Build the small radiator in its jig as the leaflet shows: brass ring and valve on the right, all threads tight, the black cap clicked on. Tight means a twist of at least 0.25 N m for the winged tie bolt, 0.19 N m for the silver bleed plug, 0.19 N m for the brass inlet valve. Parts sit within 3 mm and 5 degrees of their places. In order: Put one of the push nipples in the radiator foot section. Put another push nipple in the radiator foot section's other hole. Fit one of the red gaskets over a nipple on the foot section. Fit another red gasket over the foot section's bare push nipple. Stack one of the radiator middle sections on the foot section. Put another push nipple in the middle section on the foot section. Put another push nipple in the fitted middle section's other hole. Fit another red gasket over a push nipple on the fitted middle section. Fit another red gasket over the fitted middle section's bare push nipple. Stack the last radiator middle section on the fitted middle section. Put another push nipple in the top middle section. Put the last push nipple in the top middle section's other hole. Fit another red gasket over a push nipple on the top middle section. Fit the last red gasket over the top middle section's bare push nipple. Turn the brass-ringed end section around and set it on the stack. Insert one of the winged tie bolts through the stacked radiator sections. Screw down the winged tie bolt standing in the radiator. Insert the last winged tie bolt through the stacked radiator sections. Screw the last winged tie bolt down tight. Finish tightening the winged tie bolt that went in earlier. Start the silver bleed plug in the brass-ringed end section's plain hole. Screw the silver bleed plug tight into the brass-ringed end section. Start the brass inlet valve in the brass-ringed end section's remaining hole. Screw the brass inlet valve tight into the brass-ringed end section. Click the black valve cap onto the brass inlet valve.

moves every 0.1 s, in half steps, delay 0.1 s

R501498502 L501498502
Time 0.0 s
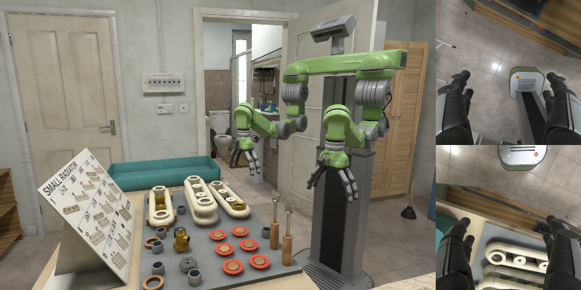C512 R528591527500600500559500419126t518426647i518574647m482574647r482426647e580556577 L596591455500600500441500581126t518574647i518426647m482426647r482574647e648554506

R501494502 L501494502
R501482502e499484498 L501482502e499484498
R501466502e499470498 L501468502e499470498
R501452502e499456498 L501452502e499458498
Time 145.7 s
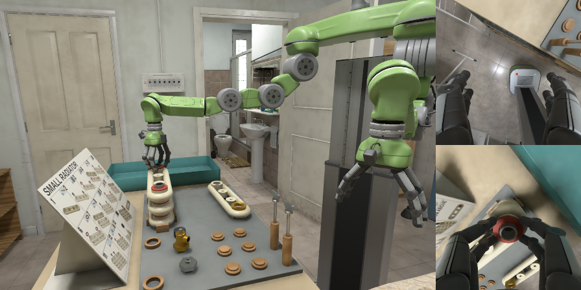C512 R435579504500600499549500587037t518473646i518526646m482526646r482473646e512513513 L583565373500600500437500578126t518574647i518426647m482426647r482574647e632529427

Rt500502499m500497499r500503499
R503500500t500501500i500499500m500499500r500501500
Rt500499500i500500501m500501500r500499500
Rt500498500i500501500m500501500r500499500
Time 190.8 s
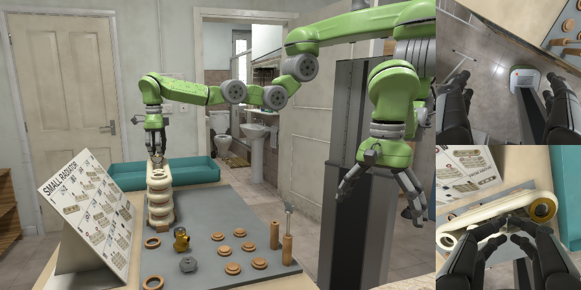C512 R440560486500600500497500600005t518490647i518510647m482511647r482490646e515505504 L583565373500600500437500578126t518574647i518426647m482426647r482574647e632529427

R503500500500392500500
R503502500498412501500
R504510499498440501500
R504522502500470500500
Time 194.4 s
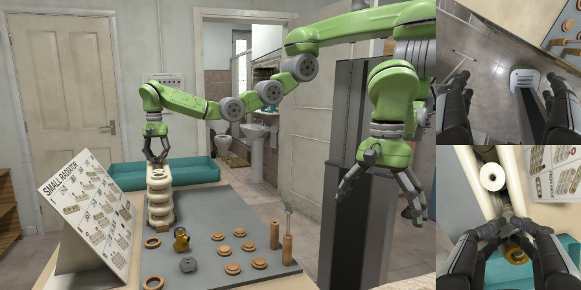C512 R439567486500600500402500522005t518490647i518511647m482511647r482490647e513522503 L583565373500600500437500578126t518574647i518426647m482426647r482574647e632529427

R505496497498560501500
R503496498500532500500
Rr500498501
hold
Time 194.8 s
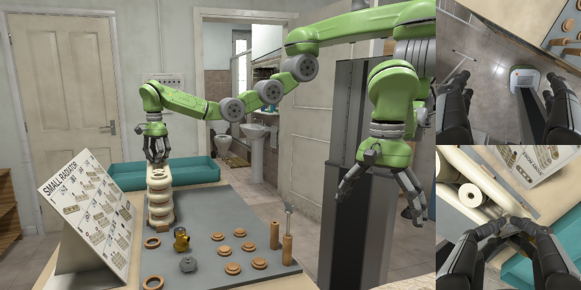C512 R439567485500600500416500555005t518490647i518510647m482511647r482489646e513522503 L583565374500600500437500578126t518574647i518426647m482426647r482574647e632529427

hold
hold
hold
R504494499r500500501
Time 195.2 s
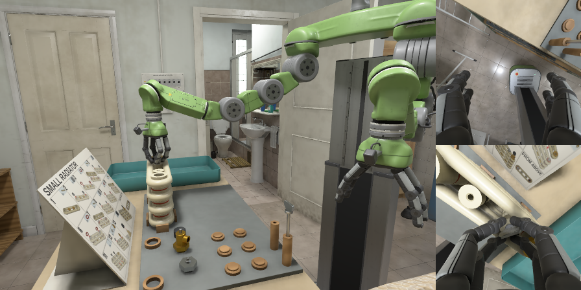C512 R439567485500600500417500555005t518490647i518510647m482511647r482489647e512522503 L583565373500600500437500578126t518574647i518426647m482426647r482574647e632529427

R504488499t501497500i500503500m500502500r500497501
R506468498500498500500t501492500i500508500m500507500r500491500
R509448496500492500500m500507500r500490500
R523448481500474500500r500492499
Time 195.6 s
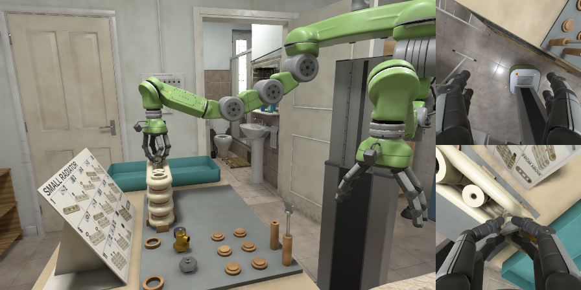C512 R440561485500600500415500553017t519483647i518516647m482515647r482482647e512520503 L583565373500600500437500577126t518574647i518426647m482426647r482574647e632529427

R541460468500456500500r500498500
R553472457500446500500r500502500
R560478450500438500500r500503500
R568484444502432499500
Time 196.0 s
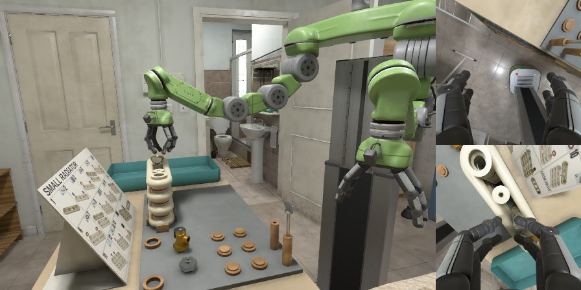C512 R447555478499600499403500525020t519482647i518518647m482518647r482480647e515521500 L583565373500600500437500577126t518574647i518426647m482426647r482574647e632529427

R576488438502424499500
R580492433500416497500
R580496430500412497500
R579498431500410497500
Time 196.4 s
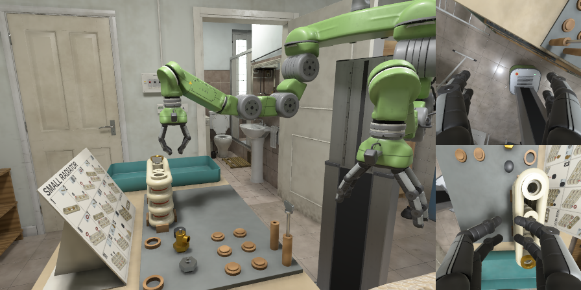C512 R462553465499600500405499470020t519482647i518518647m482518647r482482647e527519495 L583565373500600500437500577126t518574647i518426647m482426647r482574647e632529427

R577500433500408497500
R576500434500408497500
R577500435499410498500
R575502436500410500500
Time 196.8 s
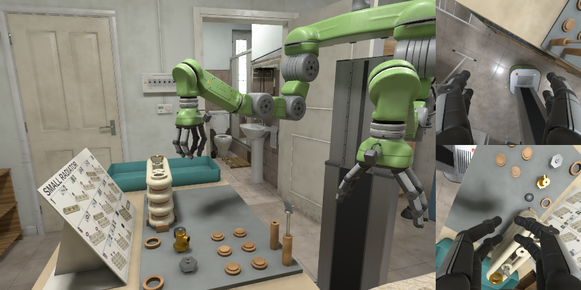C512 R478553451500600500442500418020t519482647i518518647m482518647r482482647e537518491 L583565373500600500437500578126t518574647i518426647m482426647r482574647e632529427

R575504436500410500500
R573504438500410497500
R573504438500412497500
R572506436499412498500
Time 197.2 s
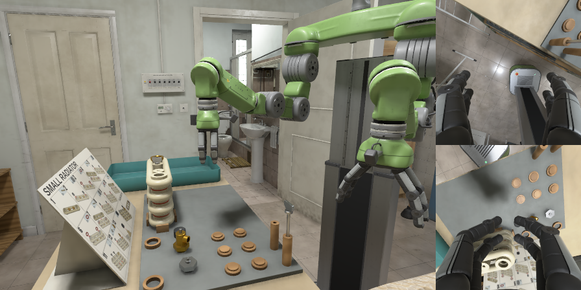C512 R493554437500600500504500400020t519482647i518518647m482518647r482482647e546517487 L583565373500600500437500578126t518574647i518426647m482426647r482574647e632529427

R572508436500410500500
R574508435500410500500
R578510434499412498500
R580510433499412498500
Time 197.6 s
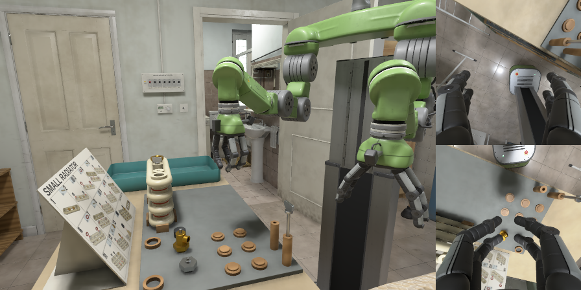C512 R508556423500600501563501423020t519482647i518518647m482518647r482482647e553516482 L583565373500600500437500578126t518574647i518426647m482426647r482574647e632529427

R582514429499410498500
R585516427499410498500
R590522423499414498500e533474464 Le499502498
R591526420497418500500e533482460
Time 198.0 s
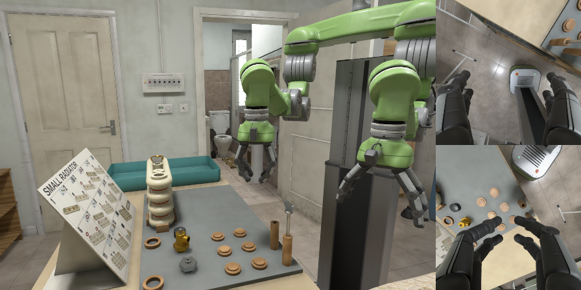C512 R525559408500600501597500477020t519482647i518518647m482518647r482482647e560515475 L583565373500600500437500578126t518574647i518426647m482426647r482574647e632529427

R582528429497430500500e530500459
R566530445498448501500e523516464 Le500496500
R542516465497470500500
R516506488497488500500
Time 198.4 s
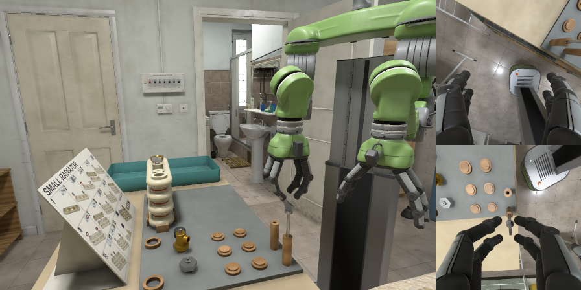C512 R541565394500600501598500522020t519482647i518518647m482518647r482482647e566513466 L583565373500600500437500578126t518574647i518426647m482426647r482574647e632529427

hold
hold
hold
hold
